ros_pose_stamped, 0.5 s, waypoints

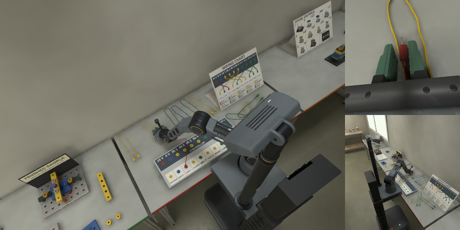R 632 337 25, 81 26 -53, 31 -95 0, 21. Base. Camera -185 478 1287, 56 -20 -81, -50 -86 -13
pose: {position: {x: 0.6321, y: 0.3365, z: 0.0252}, orientation: {x: -0.863, y: -0.138, z: -0.480, w: 0.076}}
gripper: {position: 0.0208}
base: {forward: 0.0000, left: 0.0000, turn_left: 0.000}

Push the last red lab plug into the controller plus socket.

pose: {position: {x: 0.6337, y: 0.3370, z: 0.0389}, orientation: {x: -0.863, y: -0.138, z: -0.480, w: 0.076}}
gripper: {position: 0.0004}
base: {forward: 0.0001, left: 0.0000, turn_left: 0.000}
